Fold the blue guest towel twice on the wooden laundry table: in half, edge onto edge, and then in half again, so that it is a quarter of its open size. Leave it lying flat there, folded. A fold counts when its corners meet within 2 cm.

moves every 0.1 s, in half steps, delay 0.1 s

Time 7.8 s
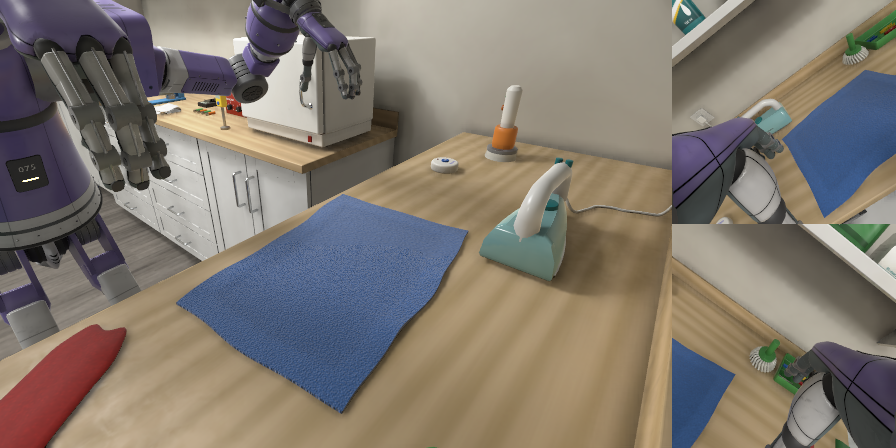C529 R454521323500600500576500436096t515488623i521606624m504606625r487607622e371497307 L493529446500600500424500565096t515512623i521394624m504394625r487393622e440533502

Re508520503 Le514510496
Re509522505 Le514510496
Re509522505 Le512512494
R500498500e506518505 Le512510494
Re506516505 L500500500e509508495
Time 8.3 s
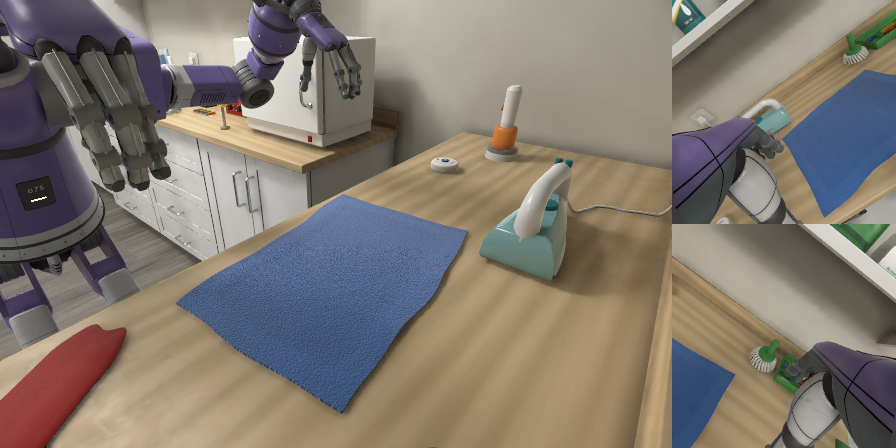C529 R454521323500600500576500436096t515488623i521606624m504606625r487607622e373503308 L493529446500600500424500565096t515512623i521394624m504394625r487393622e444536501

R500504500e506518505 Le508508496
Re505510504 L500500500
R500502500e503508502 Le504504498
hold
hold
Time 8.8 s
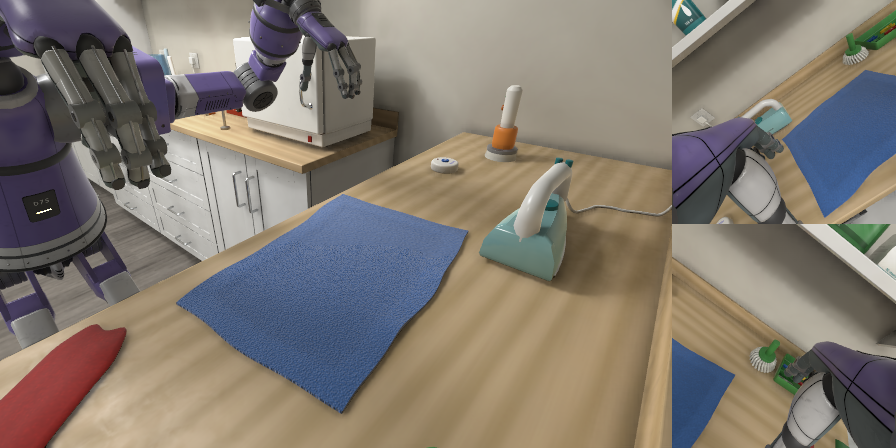C529 R454521323500600500576500436096t515488623i521606624m504606625r487607622e374506309 L493529446500600500424500565096t515512623i521394624m504394625r487393622e445537500

hold
hold
R500502500
R500502503
R501506506506500499500
R503510512511498499500
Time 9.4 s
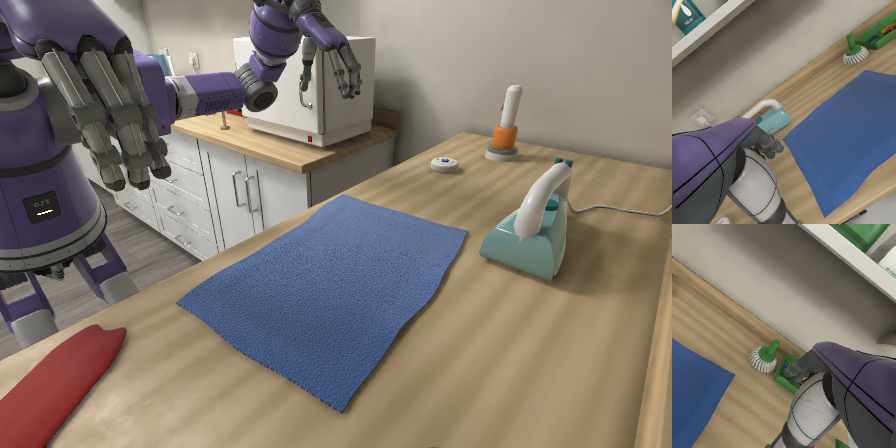C529 R454521324500600501576500436096t515488623i521606624m504606625r487607622e374506309 L493529446500600500424500565096t515512623i521394624m504394625r487393622e445537500

R502516520516496500500e497506495
R503520528521496499500e497504495
R504522537528496499500e495508493
R504524547536496500500e496514492
R502524552541498499500e493516489
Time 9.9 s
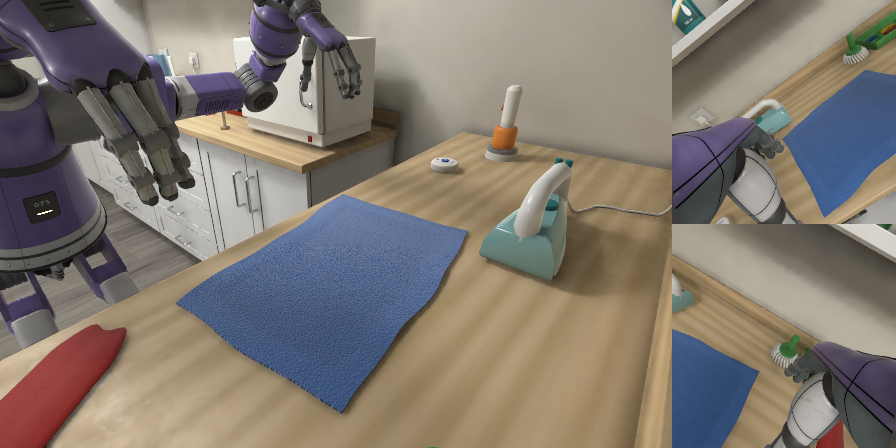C529 R455526331500598519578511439096t515488623i521606624m504606625r487607622e374508308 L493529446500600500424500565096t515512623i521394624m504394625r487393622e445537500

R499520560548500500500e494520488
R496518566556500503500e493524487
R493510573562502506500e494522488
R491504577567504509500e488524486
R488492577574508513500e488522486
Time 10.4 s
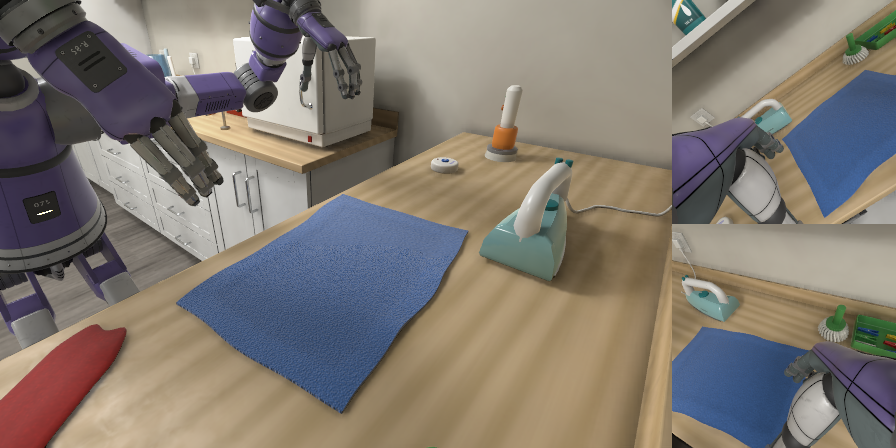C529 R454529350499579562577540451096t515488623i521606624m504606625r487607622e372513305 L493529446500600500424500565096t515512623i521394624m504394625r487393622e445537500

R485480574579512516500e485528483 L500500500
R485466567582514522500e487528484
R487452558590516528500e487534484
R490442545595518534500e486536482
R493436528596520543500e482536484
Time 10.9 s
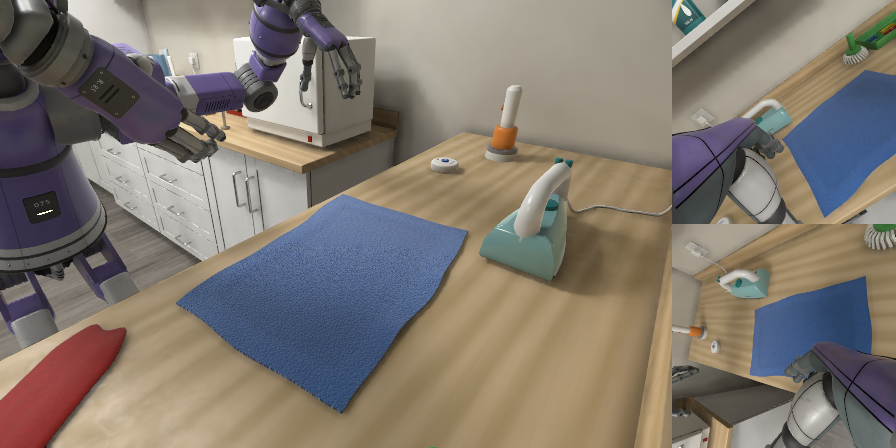C529 R451519369500516599562578487096t515488623i521606624m504606625r487607622e369519302 L493529446500600500424500565096t515512623i521394624m504394625r487393622e445537500

R500426510598520550500e481530485
R510428487599520555500e483536486
R521430470603520561500e484540488
R530432452604518565500e483534489
R538440439603516566500e486528492
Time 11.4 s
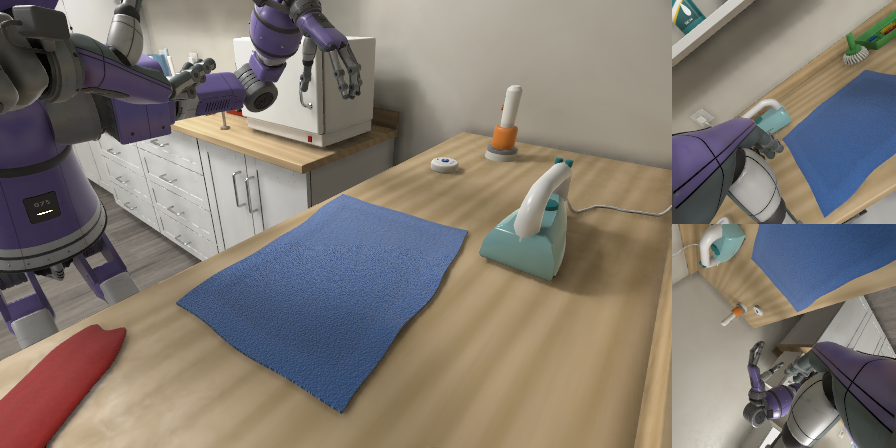C529 R455495365534436568521576561096t515488623i521606624m504606625r487607622e364530297 L493529446500600500424500565096t515512623i521394624m504394625r487393622e445537500

R546446429605514570500e489524494
R551464426602510571500e491522495
R553482427600506574500e498516499
R554506428600504576500e500518500
R553530440591504575500e500512500
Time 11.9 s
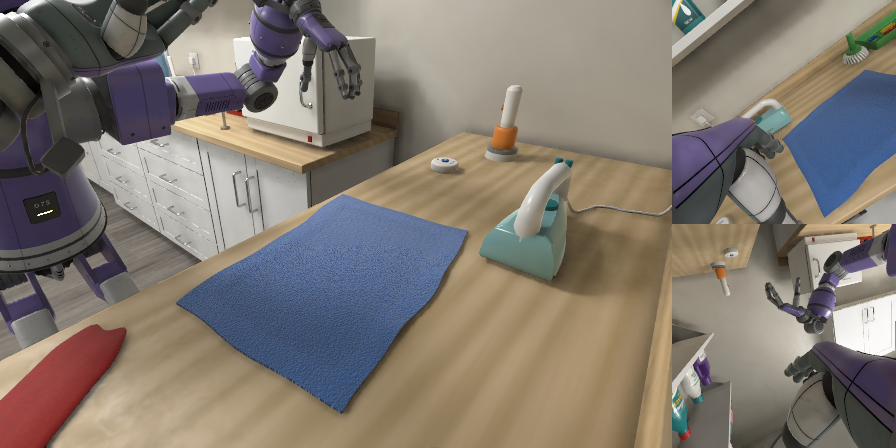C529 R470488344583444500500501600096t515488623i521606624m504606625r487607622e362534296 L493529446500600500424500565096t515512623i521394624m504394625r487393622e445537500

R556558455582504577500
R555582472568506579500
R548598487552508579500e511482506
R534610502539508579500e517474508
R517614514529506579500e518472509
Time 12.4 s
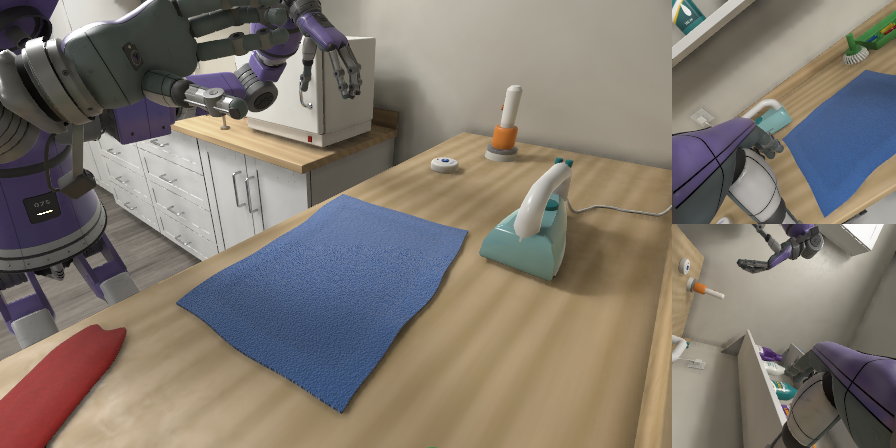C529 R483512336596518481525454585096t515488623i521606624m504606625r487607622e365532298 L493529446500600500424500565096t515512623i521394624m504394625r487393622e445537500

R501618521524504580500e515470510
R483608528519500576500
R465600531516498574500
R454592535514494570500e511476509
R446576536512494566500e513474510
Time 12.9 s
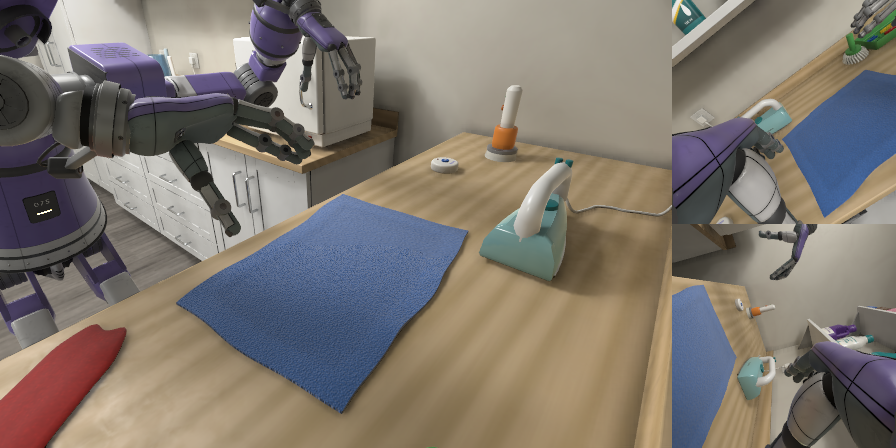C529 R478540343568573487552466578096t515488623i521606624m504606625r487607622e368527300 L493529446500600500424500565096t515512623i521394624m504394625r487393622e445537500

R441562533511492560500e511476509
R438550533509492556500e510478510 Le500498500
R439540529507490549500e508482509
R445530525505492542500e507484508
R451520520506492535500e507482508
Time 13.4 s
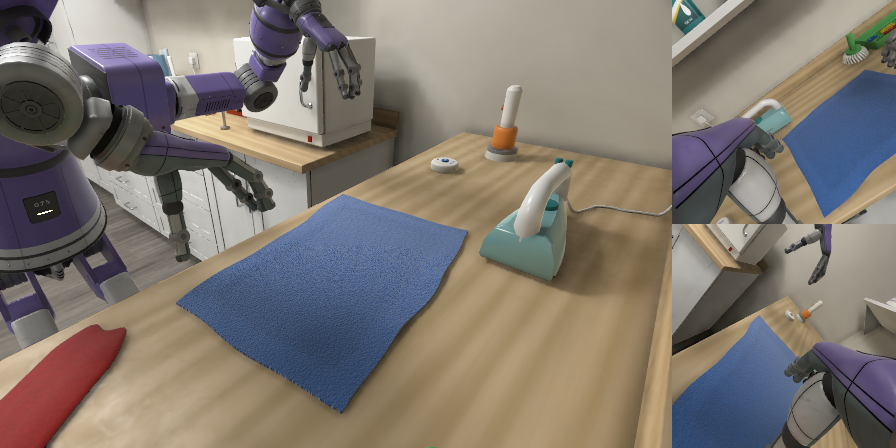C529 R460556352522597498558489581096t515488623i521606624m504606625r487607622e371520302 L493529446500600500424500565096t515512623i521394624m504394625r487393622e445537500

R456516517505492532500e503490505
R466510511503494525500e508494506
R473508509502494520500e506496505
R481504505501496511500e499492502
R490500503501498506500
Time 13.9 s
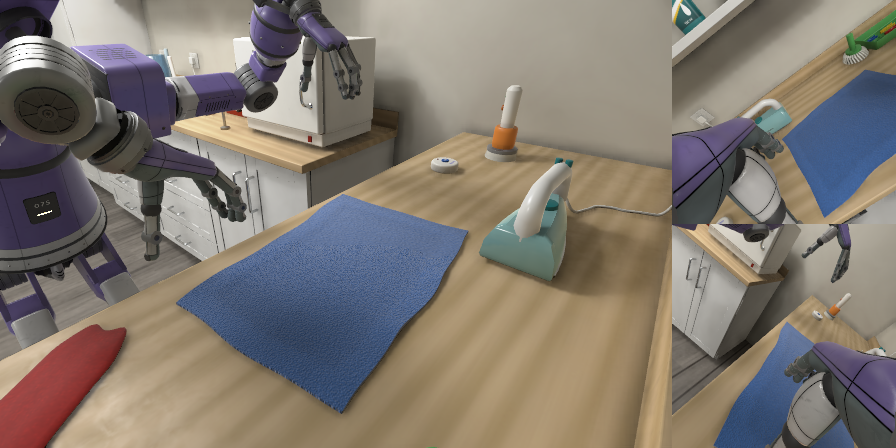C529 R450559355502600501555498584096t515488623i521606624m504606625r487607622e372518303 L493529446500600500424500565096t515512623i521394624m504394625r487393622e445537500

hold
hold
hold
hold
Le504504495
hold
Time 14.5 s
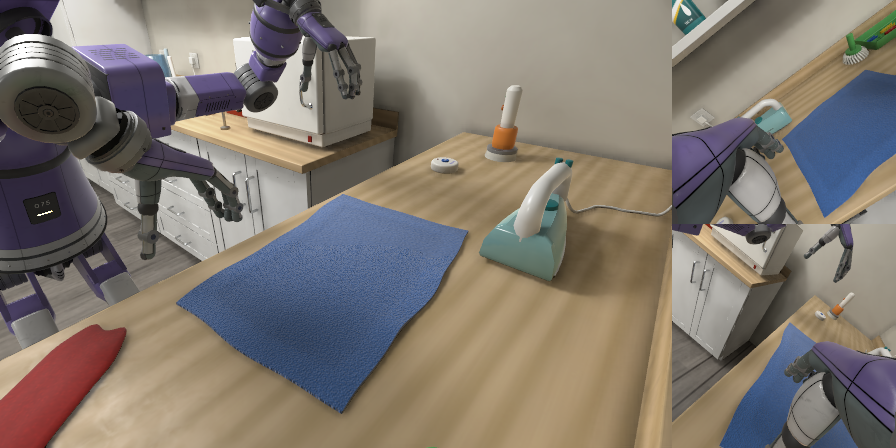C529 R450558355501600501555498584096t515488623i521606624m504606625r487607622e372518304 L493529446500600500424500565096t515512623i521394624m504394625r487393622e446538499

Re498500499 Le510510490
hold
Le514512486
hold
R500500500 Le512516484
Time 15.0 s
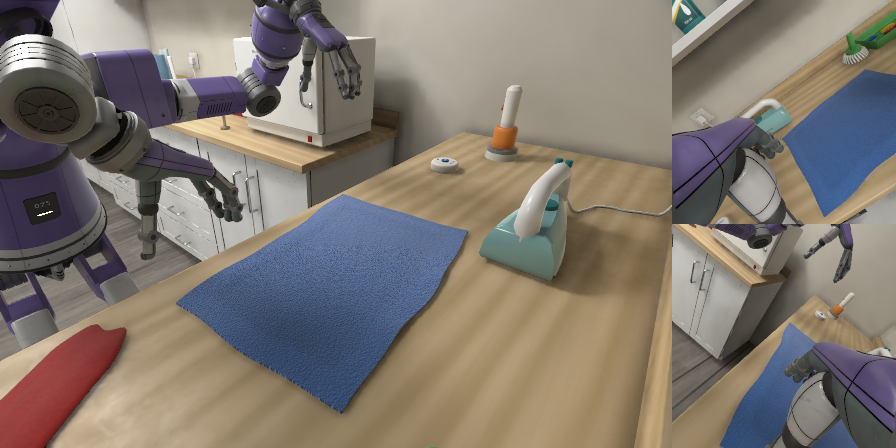C529 R450558355501600501555498584096t515488623i521606624m504606625r487607622e372518304 L493529446500600500424500565096t515512623i521394624m504394625r487393622e448540497

Le514518483
Rt500501500i500499500m500499500r500499500 L500500497t500499500i500501500m500501500r500501500e519520476
R500506500t500506501i500494501m500493500r500493500 L502516471501510498500t500494501i500506501m500507500r500507500e515518481
R500502500t500511501i500489501m500488500r500488500 L504532434502520497500t500489501i500511501m500512500r500512500
R498506499t500515501i500486501m500488500r500488500 L503546408502528497500t500485501i500514501m500512500r500512500
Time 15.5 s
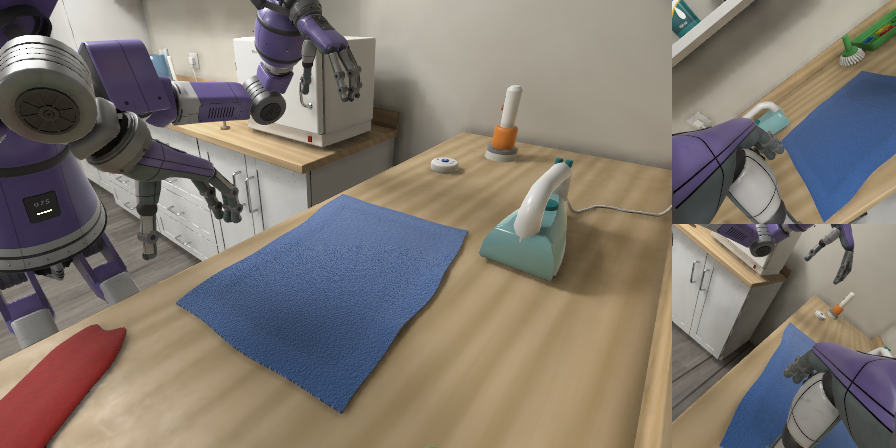C529 R450559355501600501555498584095t515492624i521602625m504602625r488603622e372517304 L493531442501600501427501568095t515508624i521399625m504398625r487397622e451544493

R500508497500502500500t500513500i500488500m500488500r500488500 L504548404501530496500t500487500i500512500m500512500r500512500
R501508498t500512500i500489500m500488500r500488500 L504548404501530496500t500488500i500511500m500512500r500512500e508482493
R500506500t500513500i500489500m500488500r500488500 L504546404501530496500t500488500i500511500m500512500r500512500e520498478
R500506500t500512500i500488500m500488500r500488500 L506546403499530494500t500488500i500512500m500512500r500512500
R500508500t500506500i500498500m500499500r500495500 L505544400498530493500t500494500i500502500m500501500r500505500
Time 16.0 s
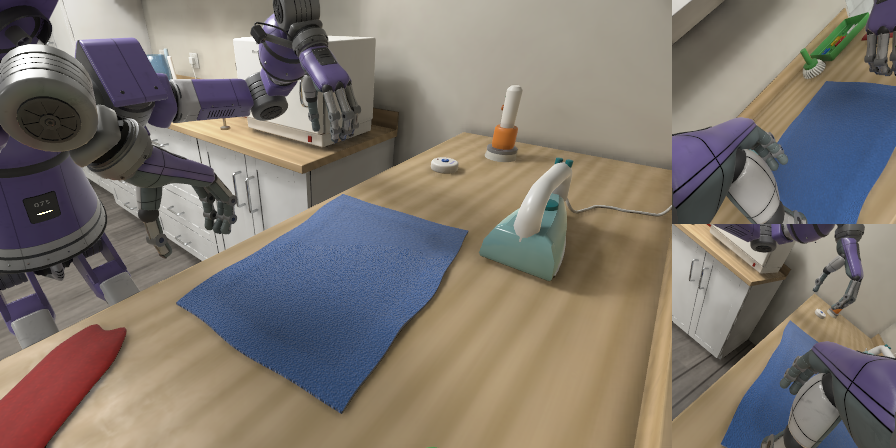C529 R450561355501600501555498583055t515512624i521582626m504583625r488583622e371518303 L494544418505600503447500585056t515488624i521418626m504417625r488417622e454541490

R501506498500502500500t500498500i500499500m500499500r500499500 L504544398498532493500t500502500i500501500m500501500r500501500
R500508500t500502500i500497500m500496500r500497500 L504542401499532494500t500499500i500503500m500504500r500503500
R500506500t500511498i500491499m500495499 L505540400501532493500t500491499i500507499m500505499
R500508500t499500500i500499500m500499500r500499500 L504538398501530493500t499500500i500501500m500501500r500501500
R501508498t500502500i500498500m500499500r500499500 L504534398499530494500t500499500i500501500m500501500r500501500
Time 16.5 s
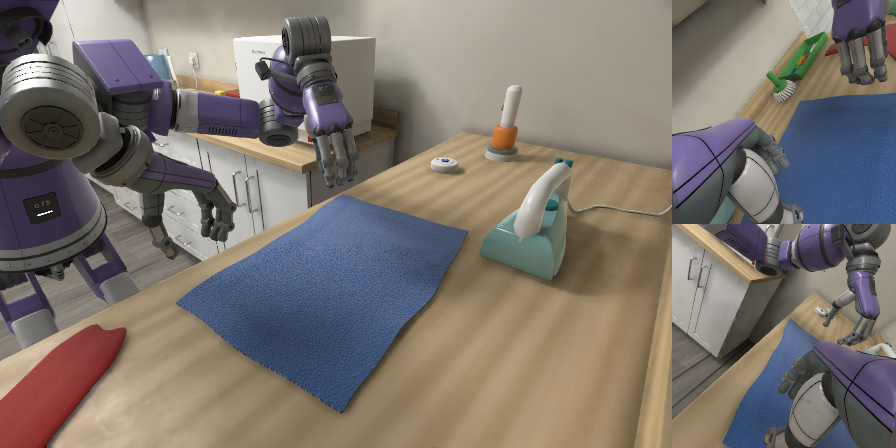C529 R450562355501600501556499583039t515521624i521574625m504577625r488577622e371519303 L496556389512599501476502597041t515480624i521425625m504423625r488423622e465554466

R500508500t500497501i500502501m500499501 L504530398498532493500
R500506500500502500500m500498500 L505528397498532493500t500499500i500501500m500502500
R501506498 L506524398498532493500r500501500
R500506497 L505520397497532495500
R498508499i500500499 L505516397497532495500
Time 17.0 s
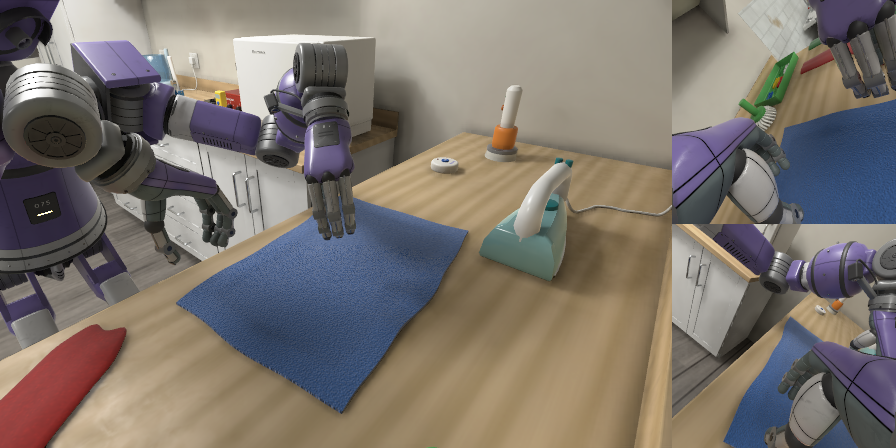C529 R450564355501600501557499582042t515518624i521576626m504576625r488576622e371520303 L497562365516599496502504600043t515482624i521425625m504424625r488424622e468557447

R500508500 L505514397496532492500
R500510500500502500500 L505512394496534492500
R500512500 L506514395495534493500
R498514499 L506518395497532495500
R500524500 L506528403497530495500
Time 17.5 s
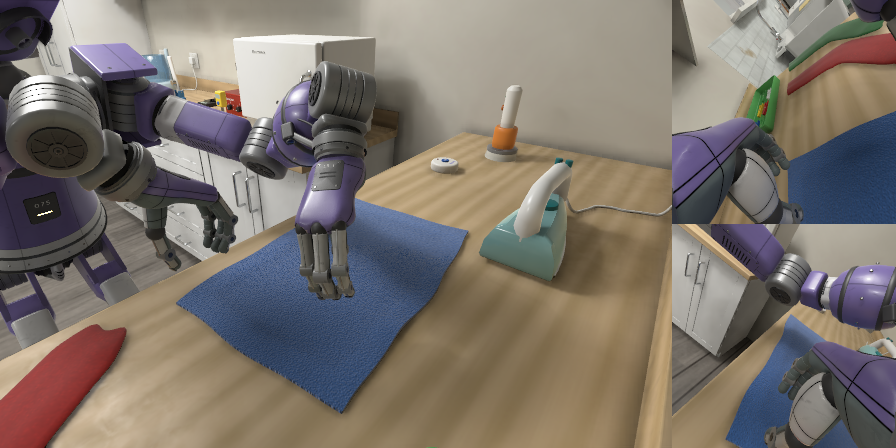C529 R450567354501600501558499582042t515518625i521576625m504576625r488576622e371521302 L499566337518598488532505595042t515482624i521425625m504424625r488424622e466553423

R500536500 L505536413495528496500
R500548500e500518497 L504550440495518496500
R500558500e500522497 L504560470497508498500
R500546500 L503548492498502499500
R502522501 L503522500
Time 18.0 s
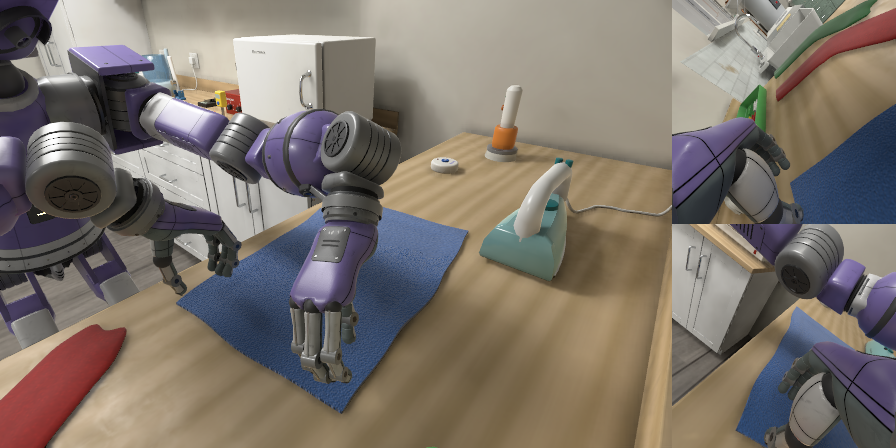C529 R450579354501600501557499582042t515518625i521576625m504576625r488576622e371527302 L499578321518597483548506588042t515482624i521425625m504424625r488424622e460547403

hold
hold
hold
R500500500
R500504500499502502500 L500504500
R500516500 L500516500
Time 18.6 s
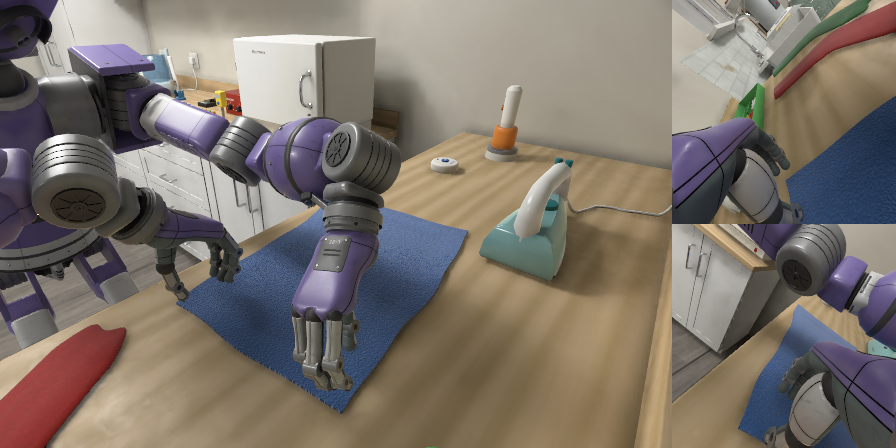C529 R450579354501600501557499582042t515518625i521576625m504576625r488576622e371527302 L500579321518597483548507588042t515482624i521425625m504424625r488424622e460548404

R500528500 L500528500
R500530497 L501530498
R498524499 L501524498
R500514500 L501514498
R500508500 L503510500
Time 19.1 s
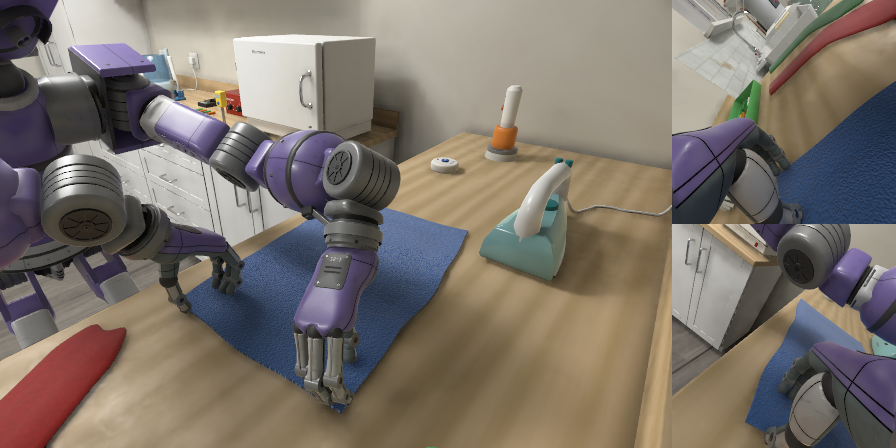C529 R450585354500600501558499581042t515518625i521576625m504576625r488576622e372530302 L500584321518597483548507588042t515482624i521425625m504424625r488424622e459551403

R500508500 L503510500
R500508500i500500501
L500508500
Rt500504500i500497501m500497501r500496500 L502508501t500497500i500504500m500504500r500504500
R502508501t500505500i500495500m500496501r500495500 L503508502t501496500i500505500m500505500r500505500
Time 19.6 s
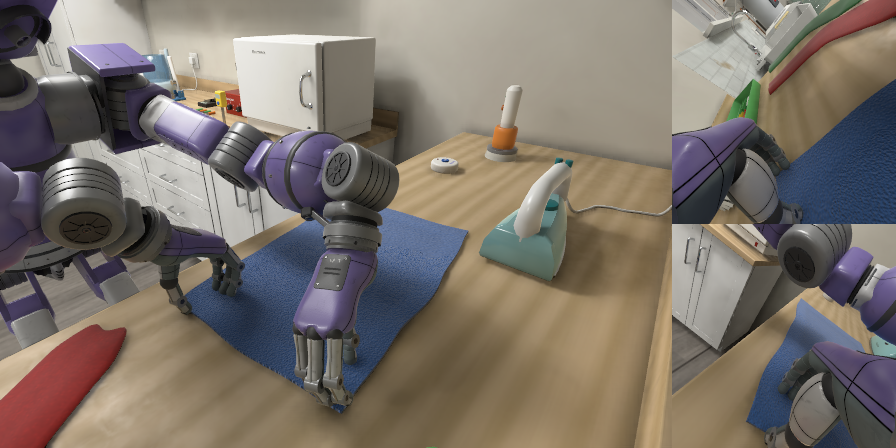C529 R450585354501600501558499581041t515518625i521575626m504575625r488576622e372530302 L500585321519597483548506588042t514482624i521425625m504424625r488424622e459551403

R503508502t500505500i500494500m500495500r500495500 L505508504i500505500m500505500r500505500
R503508502t500505500i500493500m500494500r500495500 L505508504t501496500i500505500m500505500r500505500
R503508502t500505500i500494500m500495500r500495500 L505508504t500496500i500505500m500505500r500505500
R503508502t500505500i500493500m500495500r500495500 L503510505i500505500m500505500r500505500
R503508502t500505500i500493500m500494500r500495500 L503508505t500496500i500506500m500505500r500505500
